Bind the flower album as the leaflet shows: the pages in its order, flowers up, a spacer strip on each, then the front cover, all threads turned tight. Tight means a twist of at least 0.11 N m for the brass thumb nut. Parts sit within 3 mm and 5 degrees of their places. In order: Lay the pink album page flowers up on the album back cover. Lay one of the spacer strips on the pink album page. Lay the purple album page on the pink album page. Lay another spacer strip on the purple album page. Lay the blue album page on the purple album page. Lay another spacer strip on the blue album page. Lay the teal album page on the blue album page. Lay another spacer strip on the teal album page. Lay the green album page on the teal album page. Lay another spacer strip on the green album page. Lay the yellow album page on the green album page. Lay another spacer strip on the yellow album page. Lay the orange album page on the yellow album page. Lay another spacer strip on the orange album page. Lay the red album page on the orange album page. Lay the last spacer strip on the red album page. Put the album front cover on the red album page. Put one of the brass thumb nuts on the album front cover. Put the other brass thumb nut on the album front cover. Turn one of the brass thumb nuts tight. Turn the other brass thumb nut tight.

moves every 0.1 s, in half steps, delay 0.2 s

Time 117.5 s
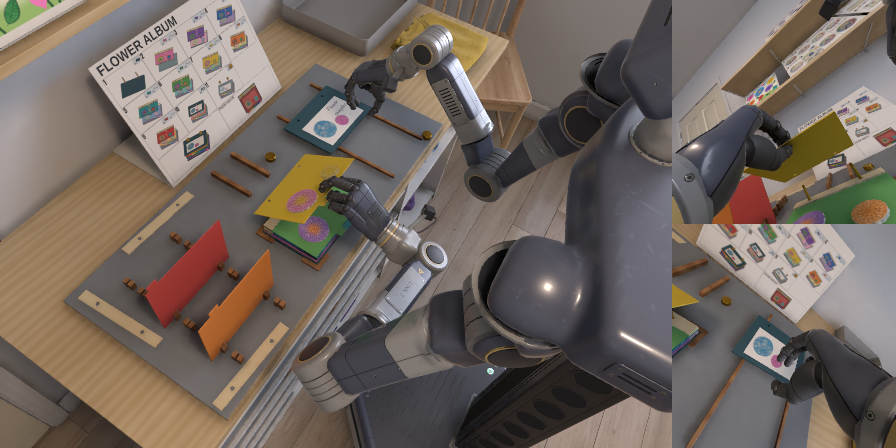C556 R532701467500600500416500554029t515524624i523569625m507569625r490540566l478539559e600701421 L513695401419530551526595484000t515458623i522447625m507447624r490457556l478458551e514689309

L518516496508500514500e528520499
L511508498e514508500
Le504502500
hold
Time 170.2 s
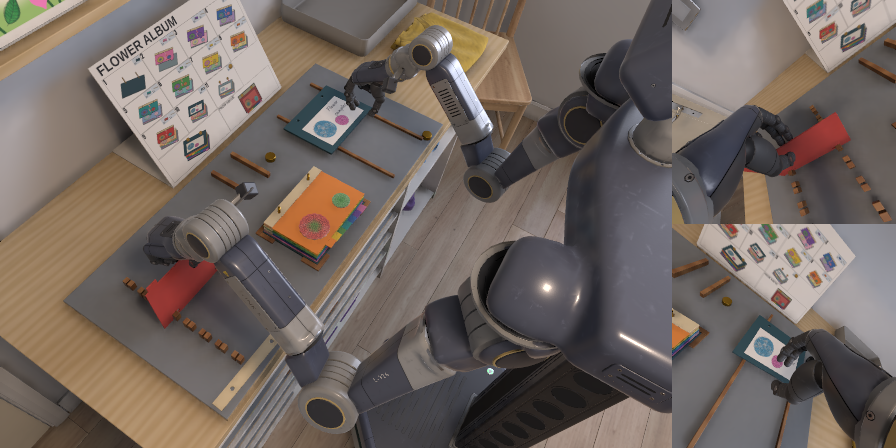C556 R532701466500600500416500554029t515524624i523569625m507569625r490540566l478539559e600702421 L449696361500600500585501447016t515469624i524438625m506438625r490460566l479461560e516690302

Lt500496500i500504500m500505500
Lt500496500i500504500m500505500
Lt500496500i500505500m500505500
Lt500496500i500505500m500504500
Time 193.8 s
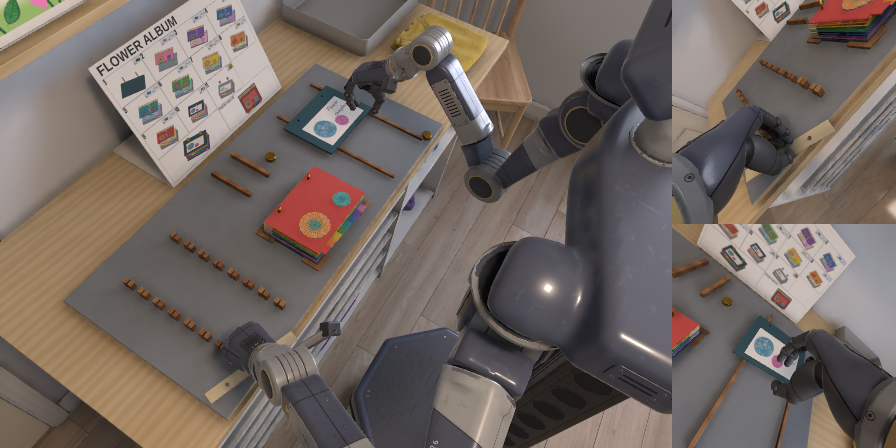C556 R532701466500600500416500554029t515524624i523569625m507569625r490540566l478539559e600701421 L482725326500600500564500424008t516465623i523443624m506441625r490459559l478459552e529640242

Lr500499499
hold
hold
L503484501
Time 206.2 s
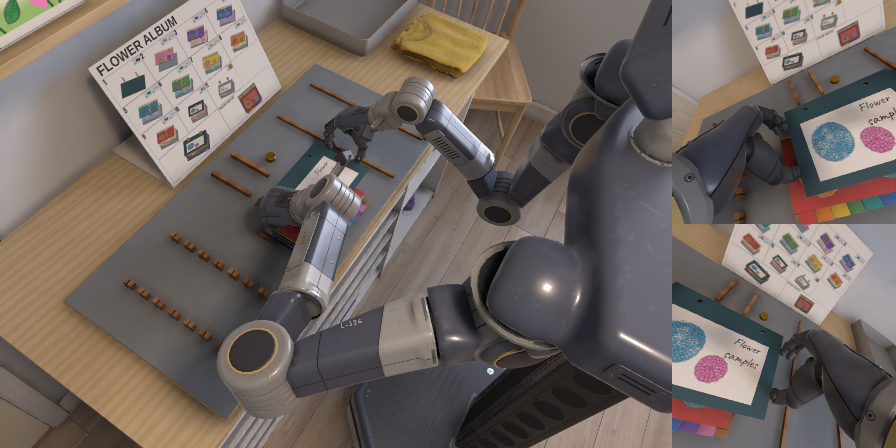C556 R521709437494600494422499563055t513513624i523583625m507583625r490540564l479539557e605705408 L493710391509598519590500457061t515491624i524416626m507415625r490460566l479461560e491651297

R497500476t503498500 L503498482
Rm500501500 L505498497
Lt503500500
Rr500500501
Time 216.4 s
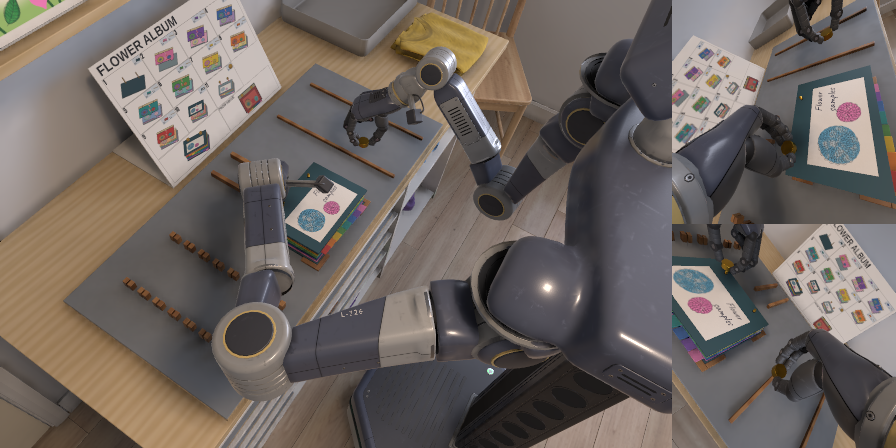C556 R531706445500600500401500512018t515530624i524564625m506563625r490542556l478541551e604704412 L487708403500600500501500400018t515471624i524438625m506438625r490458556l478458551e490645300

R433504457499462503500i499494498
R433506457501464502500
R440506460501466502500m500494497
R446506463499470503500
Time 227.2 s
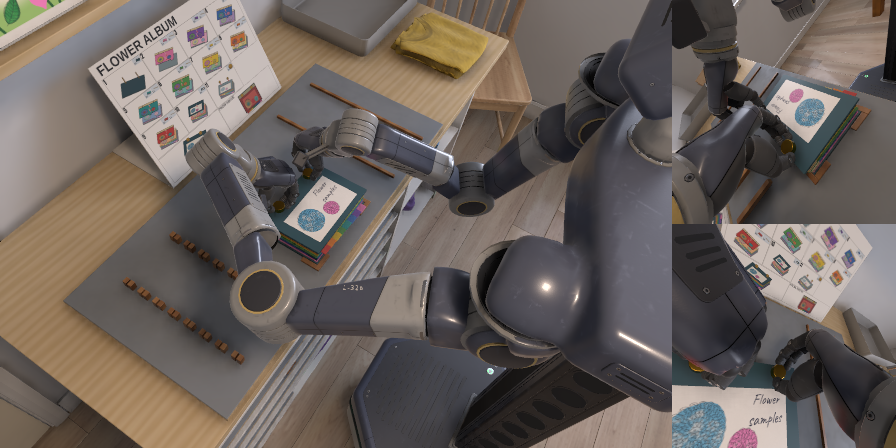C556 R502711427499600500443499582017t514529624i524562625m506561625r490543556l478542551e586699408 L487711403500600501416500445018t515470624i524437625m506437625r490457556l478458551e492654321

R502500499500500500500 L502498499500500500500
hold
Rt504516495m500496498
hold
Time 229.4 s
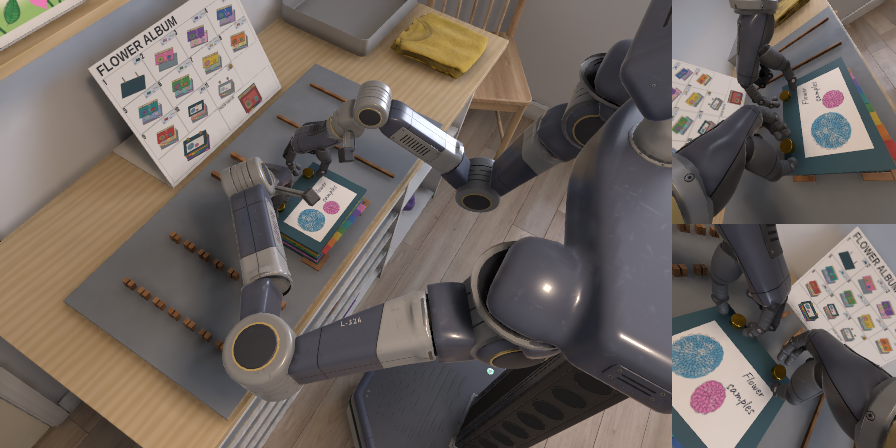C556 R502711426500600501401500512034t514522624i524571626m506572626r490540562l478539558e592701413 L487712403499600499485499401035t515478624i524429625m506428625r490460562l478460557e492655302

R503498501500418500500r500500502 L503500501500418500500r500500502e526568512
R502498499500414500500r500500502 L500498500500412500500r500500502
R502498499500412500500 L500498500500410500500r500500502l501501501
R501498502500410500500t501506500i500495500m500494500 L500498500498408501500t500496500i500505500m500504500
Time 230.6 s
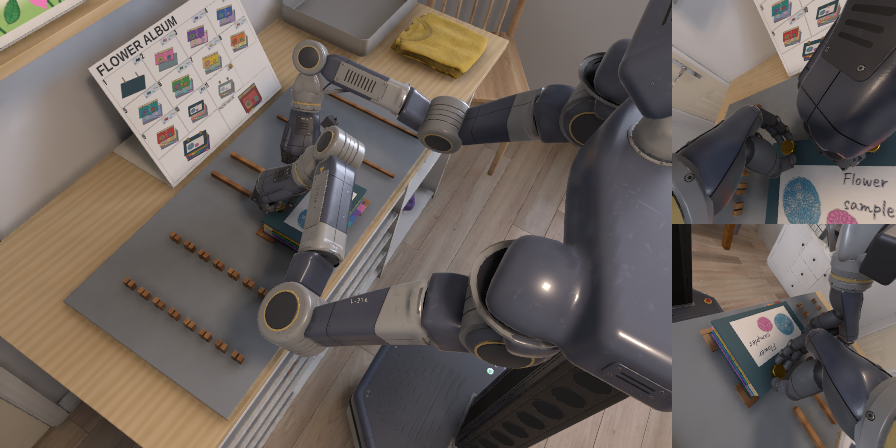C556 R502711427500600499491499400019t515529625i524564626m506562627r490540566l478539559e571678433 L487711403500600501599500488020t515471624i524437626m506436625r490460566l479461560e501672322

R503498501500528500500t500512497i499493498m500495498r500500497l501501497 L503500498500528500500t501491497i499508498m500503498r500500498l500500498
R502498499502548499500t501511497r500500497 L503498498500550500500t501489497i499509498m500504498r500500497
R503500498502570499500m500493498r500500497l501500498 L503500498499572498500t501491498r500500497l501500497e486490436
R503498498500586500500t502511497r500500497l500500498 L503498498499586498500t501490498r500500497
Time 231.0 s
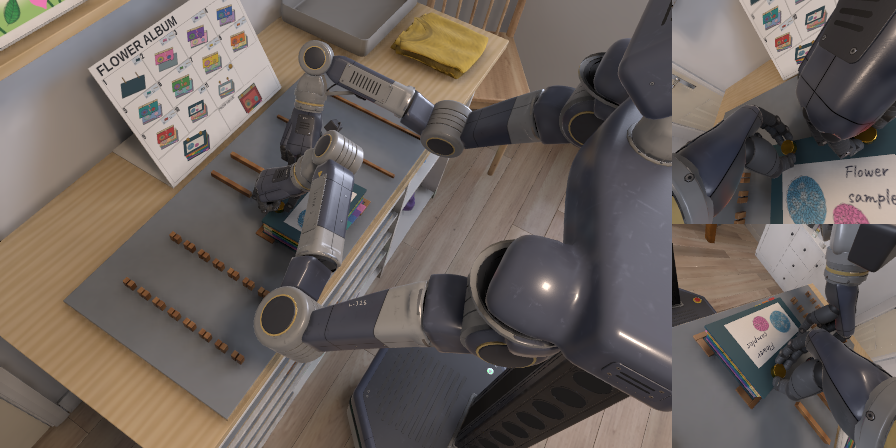C556 R502711427500600500475500403017t514531624i524564626m506562625r490540563l479540557e573681432 L487711403500600500596500473018t515470624i524437626m506437625r490460565l479461559e500671320

R503498501498590501500t502513497i499492498r500500497l500500498 L503498498502590499500t501489497i498509497m499505498r500500497l501499497e489480429
R503500501500590500500t503514496l500500498 L503500498502590499500t501488496i498510497m499506497r500500497
R502500499500586500500t503516495i498491497m500493497r500501497l500501498 L503500498502588499500r500500497l500500498
R502500499500582500500l500501498 L503500498502584499500i498511497m500506498r500500497l500500498e486464478
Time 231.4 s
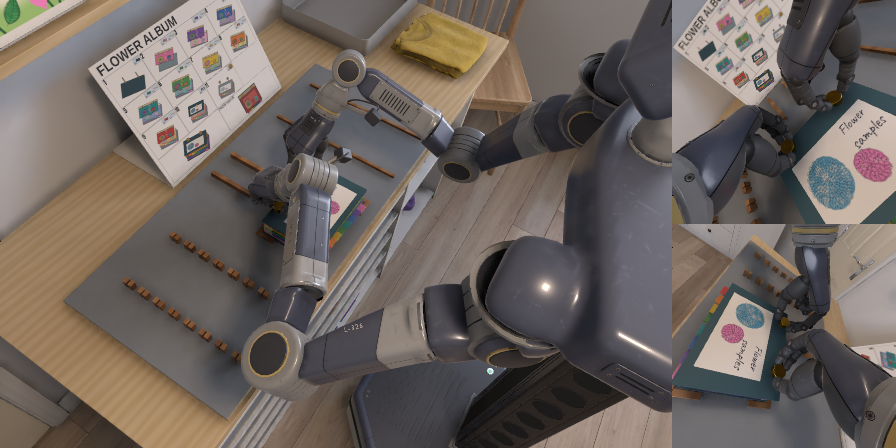C556 R502711427500600500422500437017t514530625i525563626m506562625r490540559l479540554e584693426 L487711403500600499561499421017t515469624i524437626m506437625r490460561l479460555e497668305

R502498499500580500500 L503498498500580500500t502489497l500500498
R503498498500580500500r500501499l500501499 L502498496500580500500
R502500499500582500500 L502498499501582497500r500499499l500499499e493492530
R502500499500584500500 L502498499501586497500
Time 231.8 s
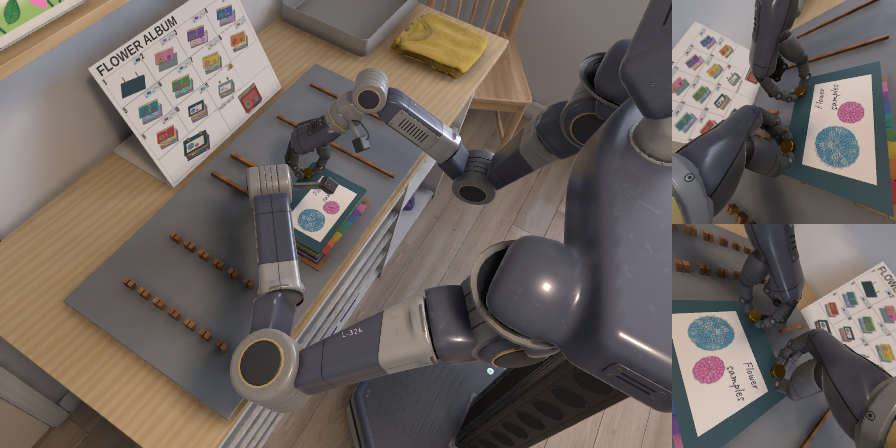C556 R502711427500600500400500496017t515530624i524563626m506561625r490541557l478541552e592700417 L487712403499600499502499400017t514469623i524437626m506437625r491460558l479460553e494661299

R502500499500586500500r499502499 L503498498502588499500
R501500497500588500500 L503498498500590500500r499499499l500499499
R501498497501578497500 L503498498500578500500e498478579
R500498500501560497500t503514496i498493498m499494498 L503498498499560498500t502489497i499509497m500505498
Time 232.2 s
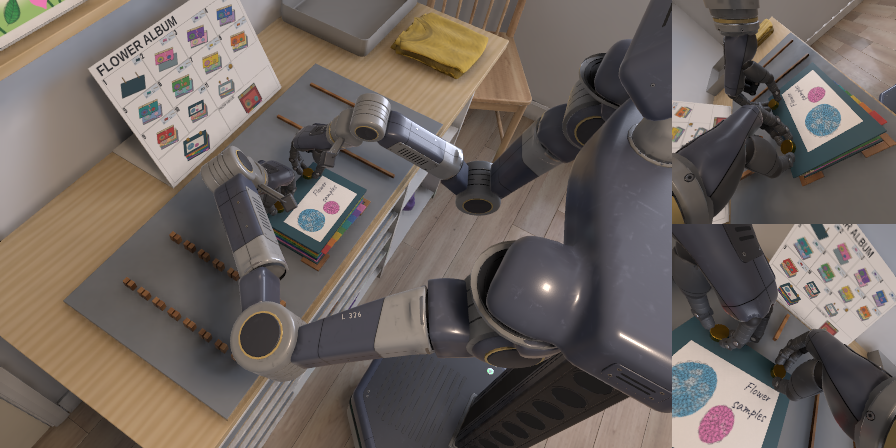C556 R502712427499600499418500557017t515530624i524562625m506561625r490543556l478542551e592701411 L487712403500600500441500419017t514469624i524438626m506437625r491459557l479459552e493660309

R500500500500534500500t501507498i499497499m500497499 L502498496500534500500t501495499i499504499m500502499
R502500499500510500500t501500500i500501500m500501500 L502498496500510500500t501500500i500499500m500499500r501500501l500501501
Rt500499500i501502500m501502500 Lt500501500i500498500m500498500
R501500497499502498500t500498500i500503500m500503500 L503498498498500501500t500502500i500497500m500497500
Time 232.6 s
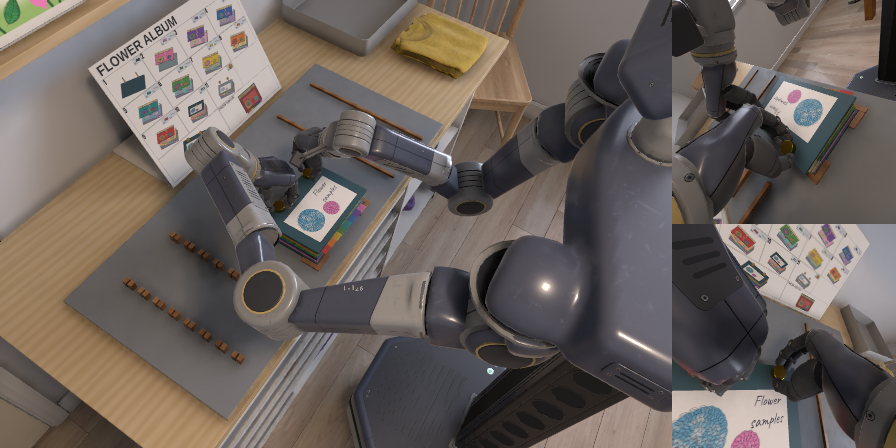C556 R502711427499600500444500583018t514528625i524562625m506561625r490543556l478542551e586699409 L487711403500600501415500447018t514471624i524438626m506437625r490459557l478459551e493657322

R502500499500488500500t500497500i500504500m500504500 L502498499500488500500t500503500i500496500m500497500
R502498499500466500500t501494500i500507500m500509500r500498502l500499501 L502500499500468500500t501506500i500492500m500494500r499501502l501500502
R503498501502444499500t501496500r500499504l501498505 L502500499500442500500l501501504e498514440
R503500501500422500500r500498507l500499503 L502498499501422502500t501503500m501497500r500501505l500501503
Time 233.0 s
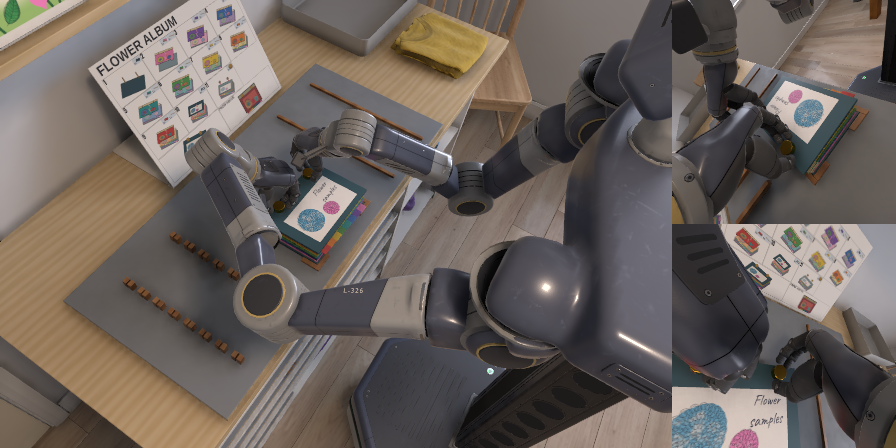C556 R502712426499600500438500579025t514525625i524567625m506565625r490543556l478542551e586699409 L487711403500600500419500441025t514473624i524433626m506433625r491459558l478459552e493657321

R503500501500414500500m500501500l501498503 L503498498500414500500i499499499
R503498501501416502500r500500503l501498503 L504498500500416500500l500500502e502502440
R503498501499418503500i499500500r500500502 L503500501500418500500r500500502e506506456
R501498502498418501500r500500502 L504500500500418500500r500500502e520540476
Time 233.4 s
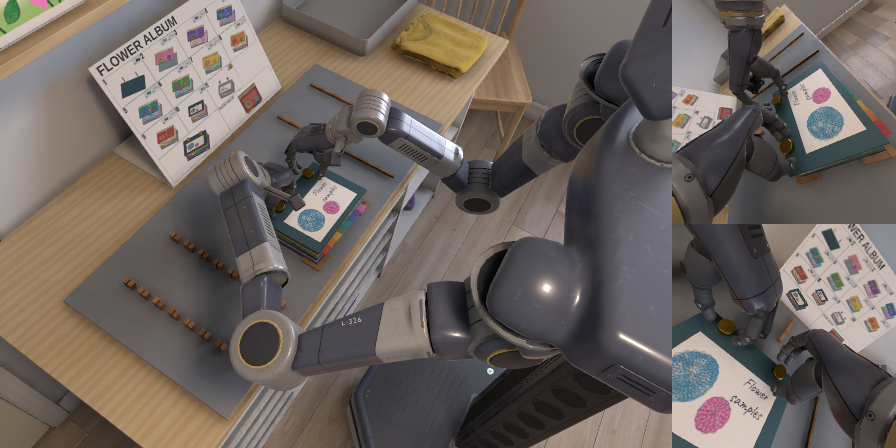C556 R502712426500600500405500532034t515522625i524571625m507572625r490541563l478539556e592701412 L487712402500600500466500406034t515477624i524428625m506429625r491460563l478461556e493660306

R501498502500416500500r500500502l500500501 L506498501500416500500l500500502e535570495
R503498501500412500500r500500502 L503498501500412500500r499500502
R503498501500410500500l500501501 L500498500500408500500
R500500500500410500500 L500498500498408501500r500499501l501500501
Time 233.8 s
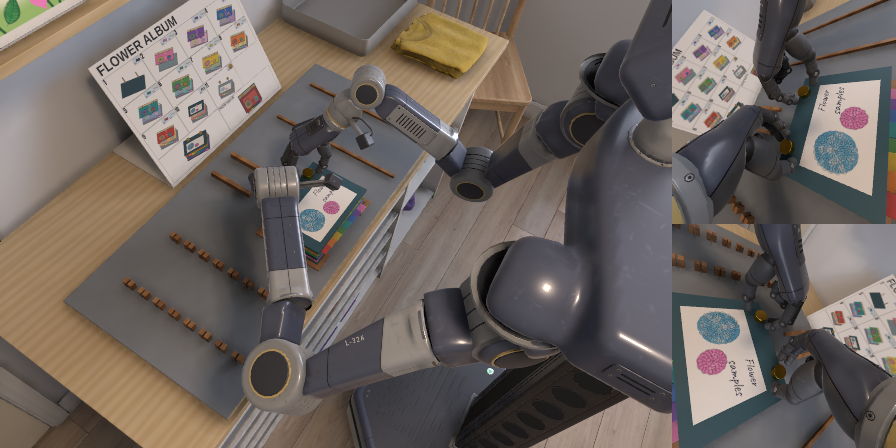C556 R502712426500600500405500469034t515522625i523571625m507572625r490541565l479538558e590699419 L487712403500600500528500404034t515478624i523428625m507429625r491460565l478461558e498668300

R502500499498410501500t500506500i500495500m500495500l500501501 L500500500498408501500t500496500i500503500m500505500
R502498499498410501500 L502502499498408501500
R502498499501416502500t500506500i500495500m500495500 L502500499498414501500t500496500i500503500m500505500
R502498499501434502500t500505500i500495500m500495500l501500500 L503500498497432502500t500497500i500503500m500505500
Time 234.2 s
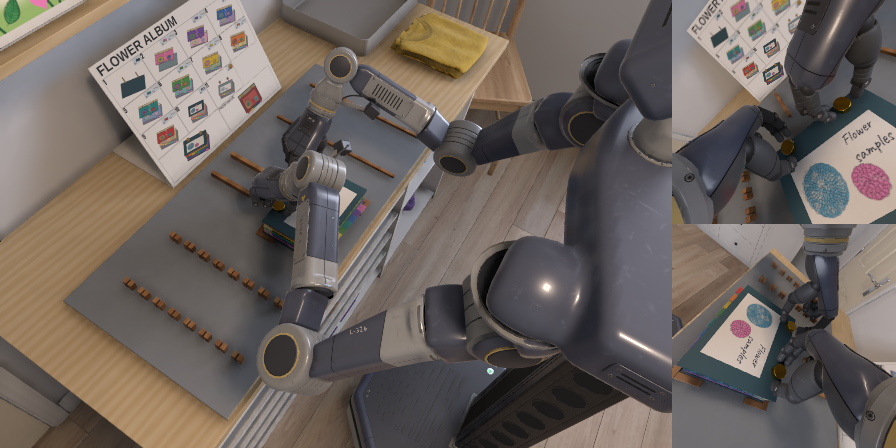C556 R502712427500600500447500415028t515525625i523568625m507569625r490541566l478539559e581690428 L487711403501600501583500444030t515476624i523430625m507432625r490460566l479461559e502675308

R502498499500456500500t500505500i500495500m500495500 L502502496496454500500t500497500i500503500m500505500e505494549
R503498498500476500500t500502500i500499500m500495500 L502500496497476499500t500497500i500503500m500505500
Rt500504499i500498499m500499499 Lt500497500i500503500m500500499
Rt500509497i499495498m500498498r500500498l500500499 Lt500502500i500503500m500499499
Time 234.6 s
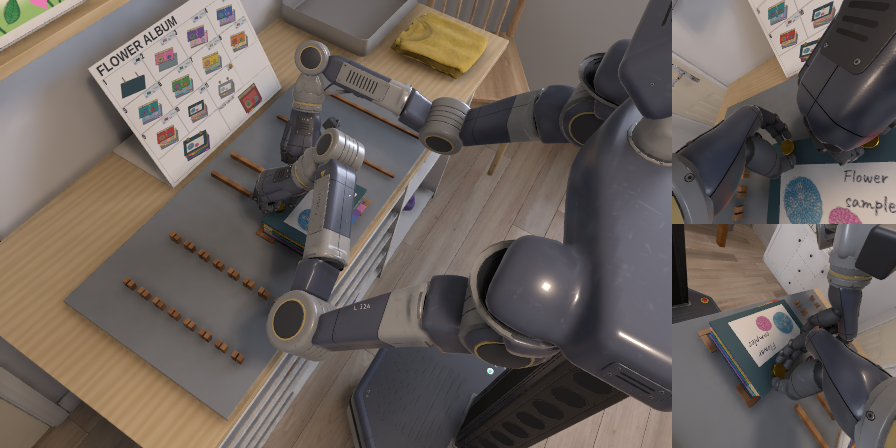C556 R502712427500600500489500401019t515529625i524565626m507563626r490541566l479539559e572679433 L487711403500600500599500486022t515472624i523434625m507437626r490460566l479460559e504677322

R502498499500510500500t501512496i499494498m500497498r500500497l500500497 L503500498500510500500t500502500i500504500
R502498499500530500500m500496499r500500497l501500497 L502500499500528500500t501495499i500501500m500504499
R502498499500550500500r500500497 L503500498500548500500t501489498i500503499m499506499r500500497l500500498
R502498499500570500500m499495498r500500497l501501498 L503498498500570500500t501488497i499503498m499507498e487494437
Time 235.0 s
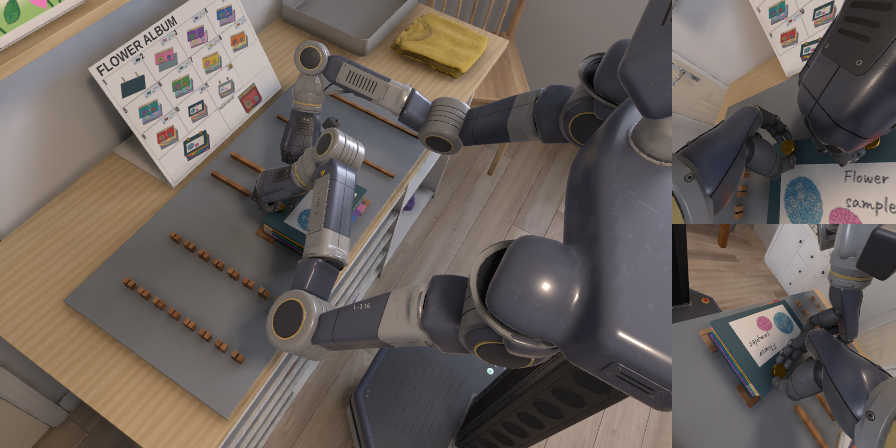C556 R502712427500600500484500401018t515531624i524564625m507563625r490541564l479539557e571679433 L487711403500600500598500481022t515473624i524436625m507436625r490460566l479460559e504677322

R502498499500584500500i499494499l500500498 L503498498500586500500t500492498m500506498r500500497l500500497
R502498499500590500500t501512497r500500497l500500498 L502498499500590500500i499504499r500500497
R502498499500590500500t502513496i499493498m500495498l500500498 L503498501502590499500t500492498i500506499m500507498l501499498e485474446
R502498499500588500500t502515496i499492498r500501497l500501498 L504498500502588499500t500490497m500507497r500500497l501499498
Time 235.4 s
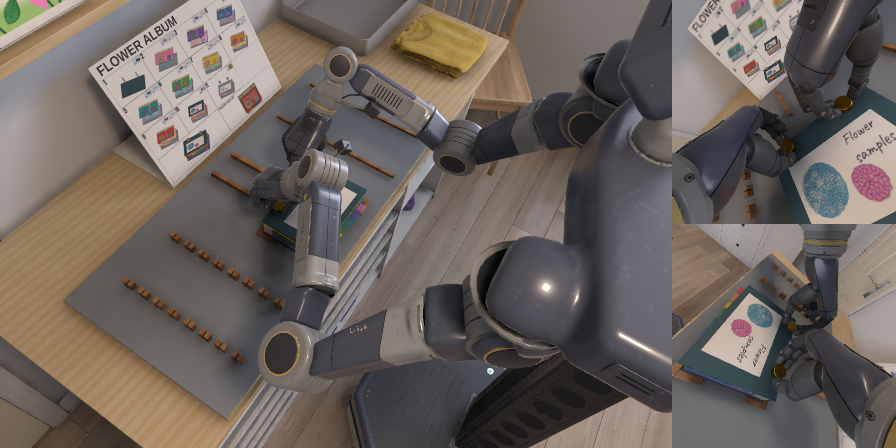C556 R502712427500600500434500425018t515531624i524564625m506562625r490541561l479540555e581690428 L487712403500600499573500432018t516469624i523435625m506437625r490460563l479460557e502676309

R502498499500576500500l500501498 L503498498502576499500t500489497m500508497l500500498
R502498499500542500500r500501498 L504498500502544499500i499506498r499500497l500500498
R502498499500512500500 Ll500500498
Rr500501498l500501499 L504498500
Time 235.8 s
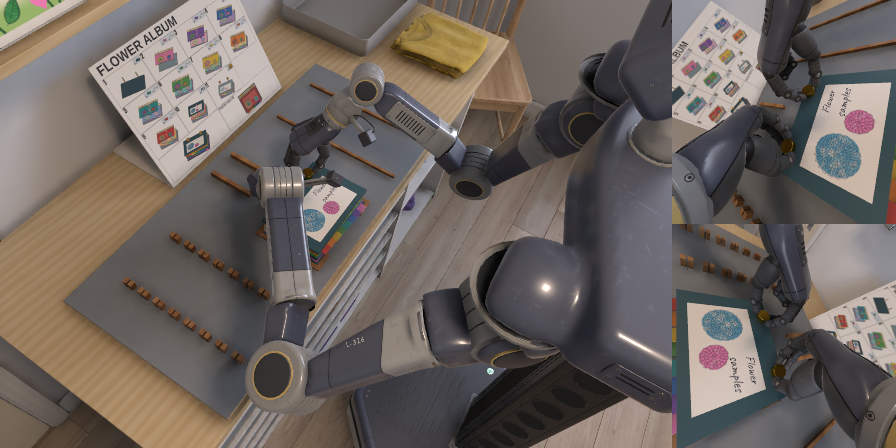C556 R502712427500600500403500475017t515531624i524563626m506562625r490541558l478541552e590699420 L487712403499600500523500403017t515469624i524436625m506437626r491460560l479460554e499670300

Lm500508496r500499498l500499498
R502498499500510500500 L504498500499510498500
R502500499500544500500 L503498498497544499500
R502500499502574499500 L503498498498574501500i499505499r500498499
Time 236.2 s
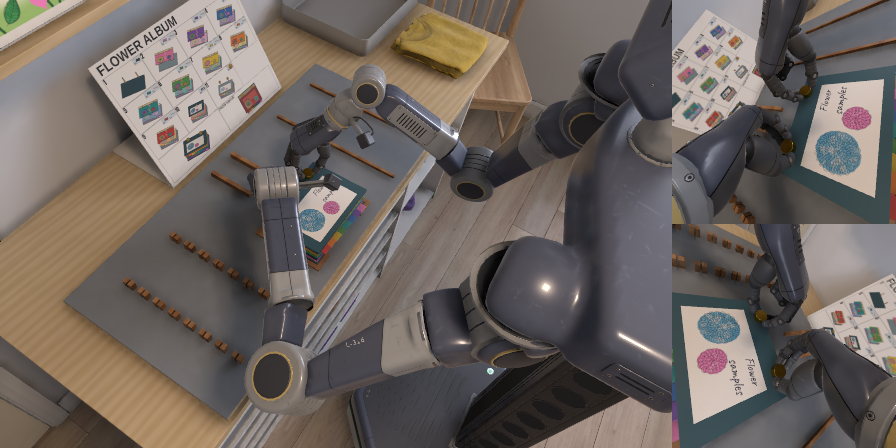C556 R502712427500600499402500478017t515531624i524563626m506562625r490542556l478542551e591699419 L487712403500600500519500402017t515469624i524436625m506438625r490459557l478459552e499670300

R502498499502586499500 L505498497500586500500
R502500499500590500500 L503498498501590497500
R500500500500592500500 L504498500499592498500e486470572
R500500500500588500500 L506496499499588498500
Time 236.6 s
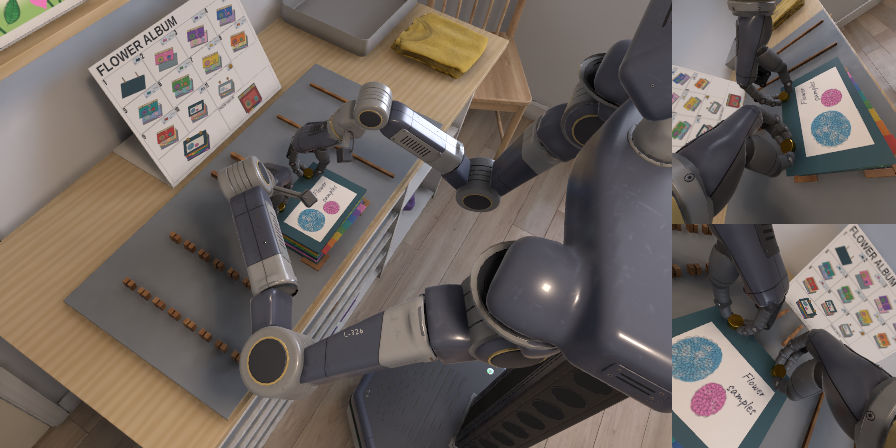C556 R502712427500600499405500532017t515530624i524563626m506562624r490542556l478542551e593701414 L487712403499600500466500406017t515468624i524435625m507437625r490457556l478459551e497667304

R500498500502572499500 L505496497499572498500
R500498500502552499500 L505498497500552500500
R502498499502528499500 L505498497500528500500
hold
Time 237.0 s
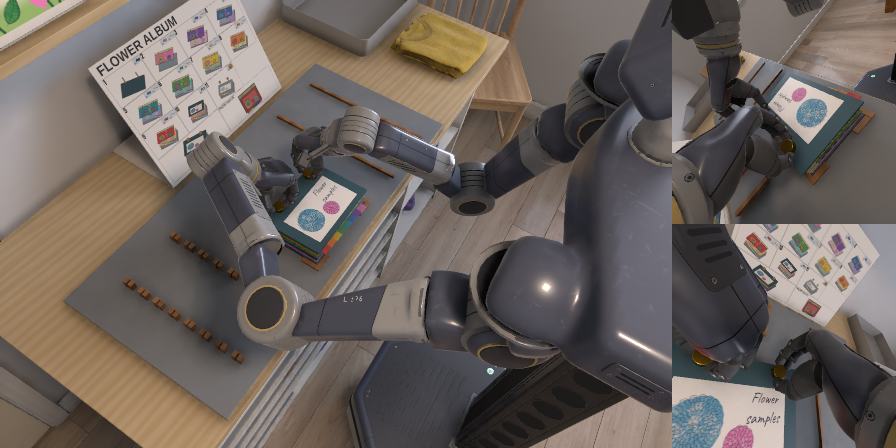C556 R502712426500600499439500579017t514530625i524562625m506562624r490542556l478542551e587700409 L487712403500600500419500441018t515469624i524436625m507437625r490457556l478459551e495661319

hold
R500498500500498500500t503511497i499496498m500497499r500501500 L505498497497498499500t501492498i499503499m500506498
R500500500500496500500t501503500i500499500m500499500r500501500 L505498497497496499500t500498500i500501500m500502500
R500500500500498500500t500499500i500501500m500501500r500499500 L504498495t500501500i500499500m500499500
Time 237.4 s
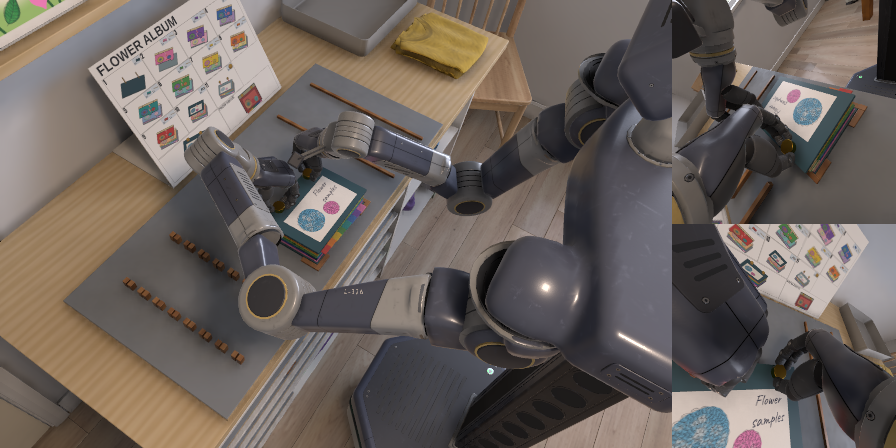C556 R502712426500600500445500584017t514530625i524562625m506562624r490542556l478542551e585699409 L487712403500600501415500447018t514469624i523436625m507437625r490457556l478459551e495660323

Rt500498500i500502500m500502500r500499500 Lt500502500i500497500m500498500
R502500499500484500500t500498500i500504500m500504500 L502498496500484500500t500503500i500496500m500497500
R502500499500460500500t500497499i500505500m500505500 L502498499500460500500t501504500i500495500m500495499e498512459
R504498500500436500500t501494499i500507500m500506500r500498503l500499501 L503500498498436501500t501505500i500496500m500494499r500503503l501502503
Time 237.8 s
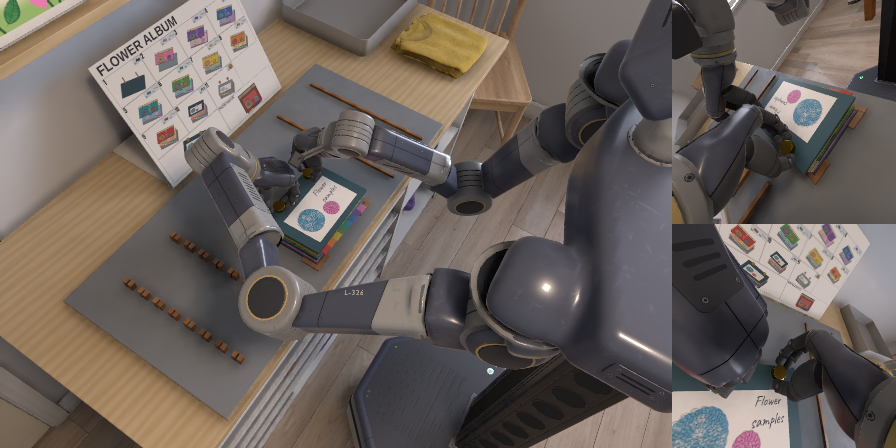C556 R501712426500600500443500582022t513527625i524564625m506563625r490542556l478542551e585699409 L487712403500600500417500445023t514472624i523434625m507435626r490457556l478459551e495660323

R504498500500418500500t501496500m500505501r500499506l501498505 L503500498498418501500r500502506l500502505
R503498501500410500500t501498500r500499505l500499504 L503498498500410500500e509522428
R501498502501410502500t501500500l500499503 L503498501500410500500i500499500r500500503
R501500502499412503500r500500502l501498503 L504500500500412500500r500500502l501500502e519528462
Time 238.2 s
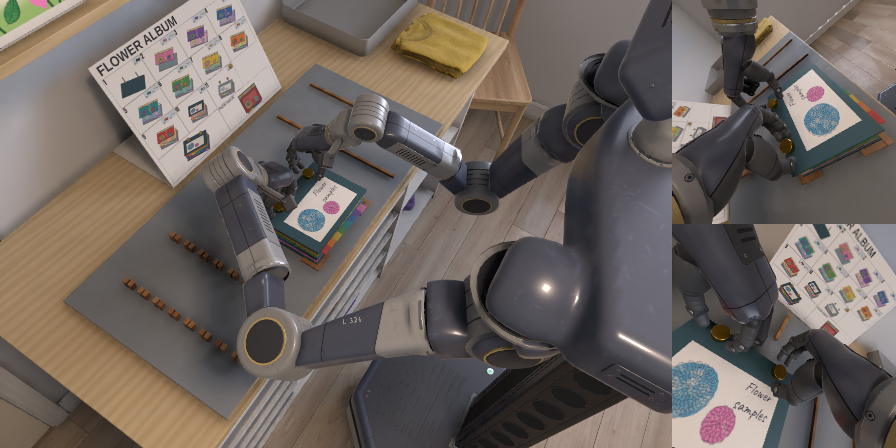C556 R502712426501600500409501542034t514522624i524571625m506570625r490540560l478540554e591701411 L487712402499600499456499410033t515477624i523430625m507429625r490460560l478461555e495665310

R503500501498412501500r500500502l501499503 L504500500500414500500r500500502e534558486
R503498501500412500500r500500502 L503498501502412499500r500500502l500500502
R501498502500410500500r500500502 L501498502500408500500r500500502l500500502
R502498499500408500500r500500502l500500501 L501498502498408501500r500500502
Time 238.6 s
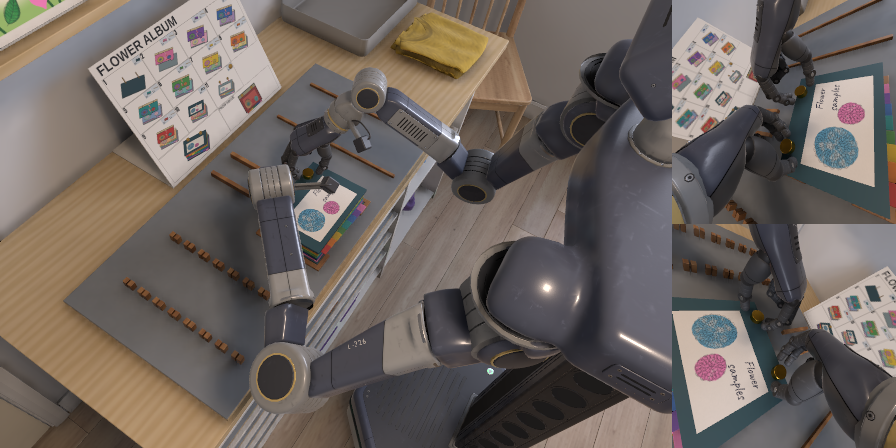C556 R502712426500600500403500476034t515522624i524572625m506571626r490540563l479538558e591699418 L487712402500600500521499402034t515477624i523429625m507428625r490460563l479461557e500672301

R502498499498410501500t500503500i500497500m500496500l500500502 L502500499498408501500t500497500i500502500m500503500r500500502
R503498501498410501500t500505500i500495500m500494500 L502500499498408501500t500495500i500504500m500504500
R502498499500412500500i500495500 L502500499498410501500m500504500
R501498497500426500500t500504500i500495500m500494500 L503502498498426501500t500496500i500504500m500504500
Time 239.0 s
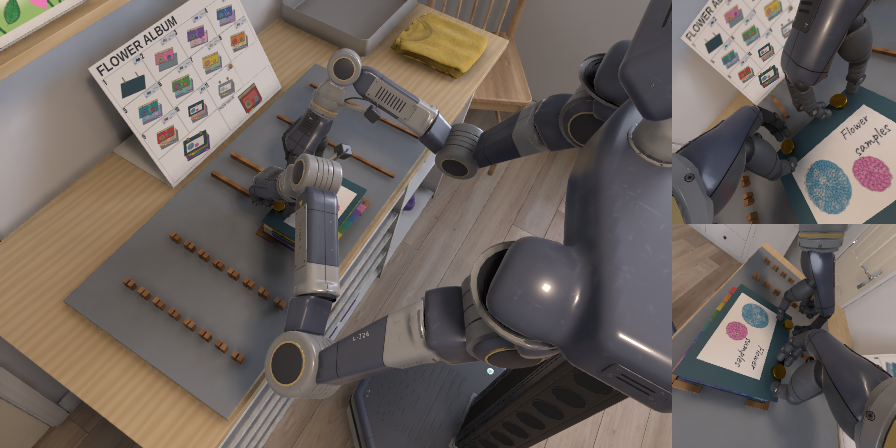C556 R502712427500600500441500419030t515524624i524570625m506569626r490540565l479539559e582691427 L487711403500600501579500439031t515476624i523430625m507430625r490460566l479461559e504679307

R502498499501446502500t500504500i500495500m500494500 L502502496496444500500t500496500i500504500m500504500
R503498498501468502500t500504500i500495500m500494500 L502500496496466500500t500496500i500504500m500504500e502490537
R503498498500486500500t500501500i499500500m500499499 L503498498498486501500t500501500i500504500m500504500
R502500499500498500500t500505499i499498499m500497498l500500499 Li500499500m500504500
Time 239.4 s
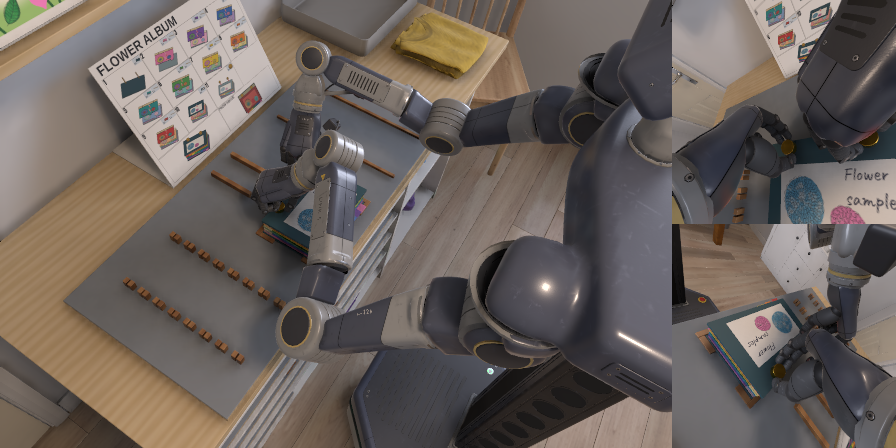C556 R502712427499600500487500401019t515528624i524564626m506562626r490540566l479539560e572680433 L487712403500600500599500485021t515471624i523435625m507435625r490460566l479461559e507681321

R502500499500506500500t501510497i499495498m500495497r500500497l500500498 L502500499500506500500t500496499i500501500m499500500
R503498501500522500500t501514496i499493498m500493497l501500497 L502500499500522500500t501490498i499504499m499502499r500500498l500500499
R503498501500540500500r500500497 L503500498500540500500t501488497i499505498m500504498r500500497l501500497
R503498498500562500500t501513496i499492498m500493497r500500497l501501497 L501498497499562498500r500500497e489498445
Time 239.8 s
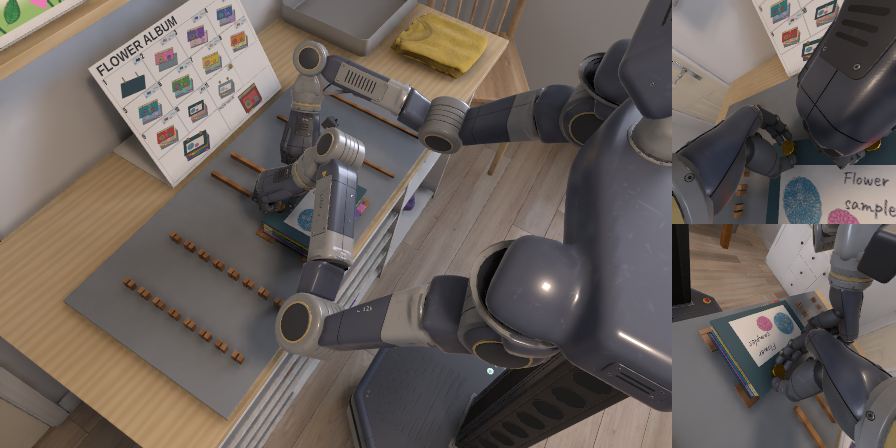C556 R501712427500600500487500401018t515529624i524564625m506561625r491540564l479539558e571679433 L487712403500600500599500484020t515471624i524435626m506437625r490460566l479461559e507680323

R503498498500580500500 L502498499499580498500i500505499r500500497l501499497
R503498501500590500500t502513496i499493498r499500497l500500498 L502498499500588500500i500506499r500500497e485488431
R503498501500592500500r499500497l500500498 L502498499503592501500t500489497i499507498m500505498r500500497l500500498
R503498498500590500500 L503498498502592499500t500491497i499506498r500500497l500500498
